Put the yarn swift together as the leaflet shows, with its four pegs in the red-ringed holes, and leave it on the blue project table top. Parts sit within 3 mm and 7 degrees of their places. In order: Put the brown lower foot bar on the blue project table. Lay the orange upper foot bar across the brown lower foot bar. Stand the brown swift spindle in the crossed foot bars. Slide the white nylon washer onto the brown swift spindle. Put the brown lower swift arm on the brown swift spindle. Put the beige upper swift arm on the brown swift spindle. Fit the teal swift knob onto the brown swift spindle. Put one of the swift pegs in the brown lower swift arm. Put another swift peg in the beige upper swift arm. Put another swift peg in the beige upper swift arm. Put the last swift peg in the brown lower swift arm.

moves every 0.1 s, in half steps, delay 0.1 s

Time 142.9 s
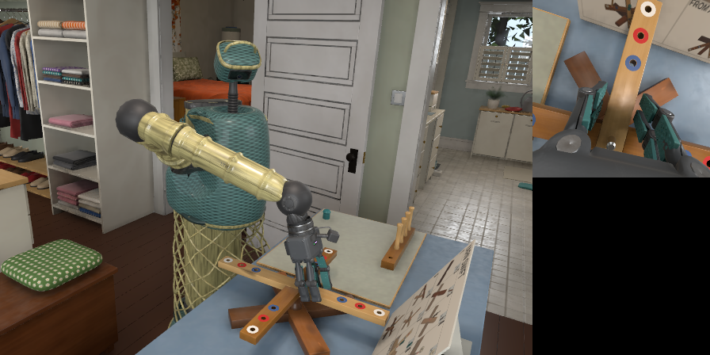C518 R539639473529594484451501413056e419555525

R506446522
R511442546e465442533
R518462575e466442534
R521492595e473446532
R522508603e482446533
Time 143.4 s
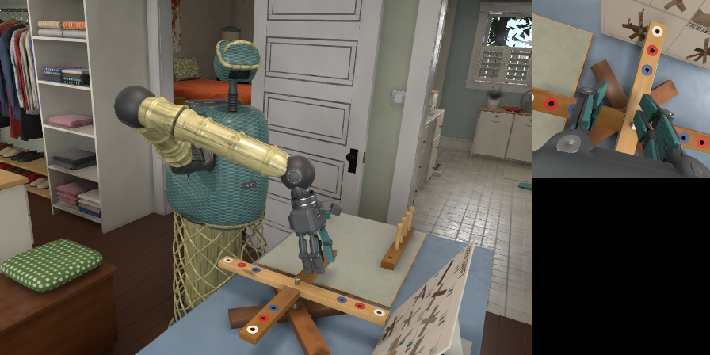C518 R542627489529594484451500413056e417545530

R523510605e487446536
R522510607e492448536
R523508605501500503500e496448535
R521510604e502446536
R523510605e506446537
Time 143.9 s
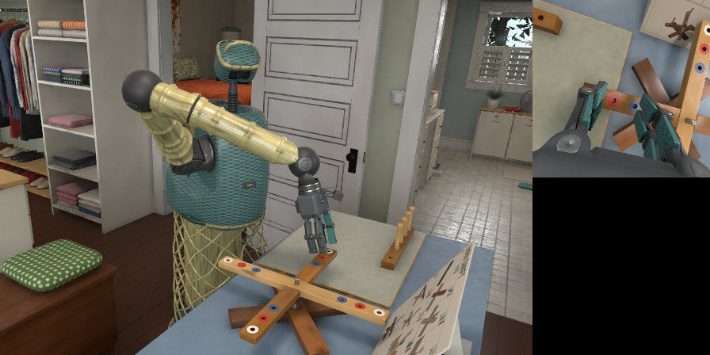C518 R548629519528594483451499413056e422535536

R523510605
R521510604
R522510603e518448544
R524508603502500501496e523450544
R524510603e529448549
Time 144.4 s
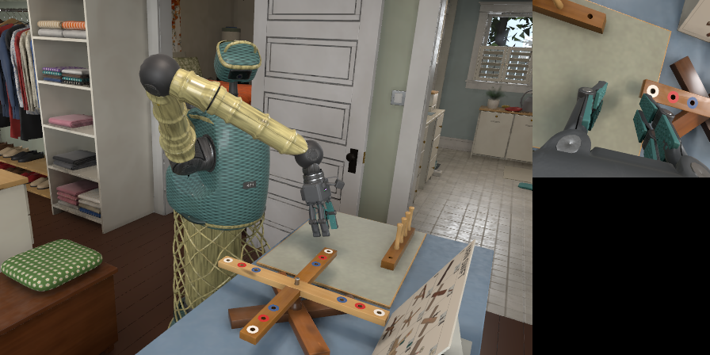C518 R553631548528595483451499413052e433525544

R523508605e534444553
R521508604e535446556
R521510604
R523510605
R523510605e544452566
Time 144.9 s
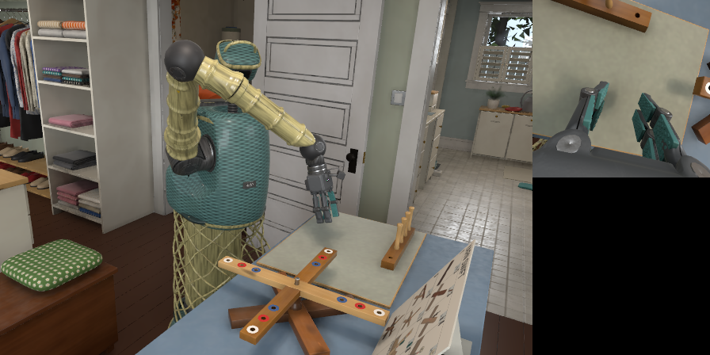C518 R559633578528595483451499413052e450514557

R521510604504498502500
R522508603
R523508605502500501500
R523510610e550458584
R523510605e547466580
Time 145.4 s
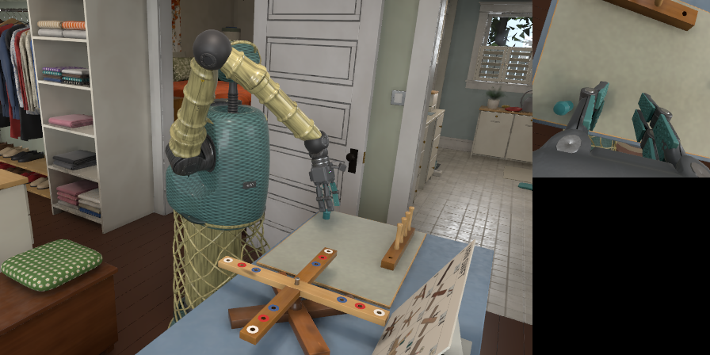C518 R564635608527595484451499413052e467507573

R521510600e545468584
R521516595
R519526584
R513536551
R506538518
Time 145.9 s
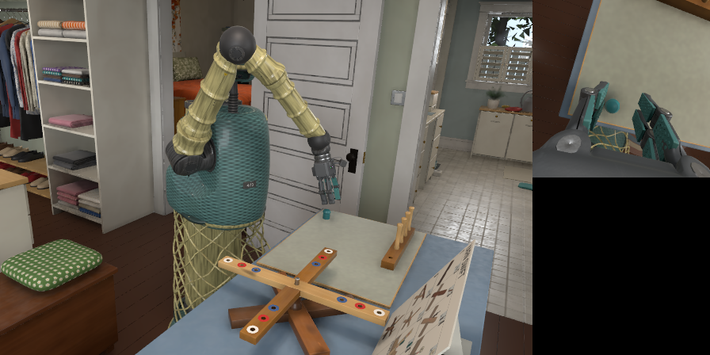C518 R569641632527595484451499413052e483505591

R502526501
R501512498
R503504499502500501500
hold
hold
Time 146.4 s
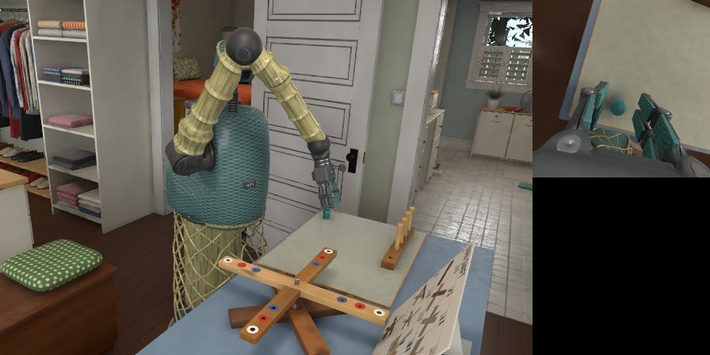C518 R569644632526595485451500413052e485506592

hold
R501518498500498500500e499488523
R502536496e508490532
R502544496e515490541
R501542498e516488546
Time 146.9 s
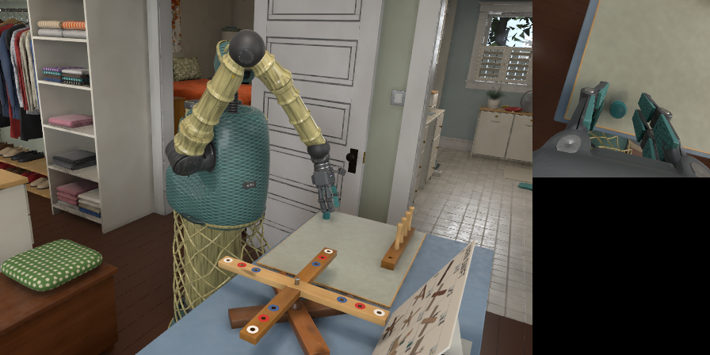C518 R569650632526595485451500413052e489507593

R500530500e509486541
R501514498
hold
hold
R503502499501500498460
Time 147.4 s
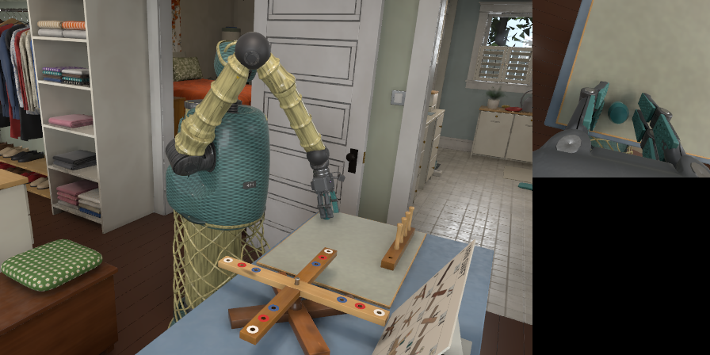C518 R569654632527595485451500413052e492508595

R503504499501500498460
R501502498500500500460
R503502499500500500467
R503504499
hold
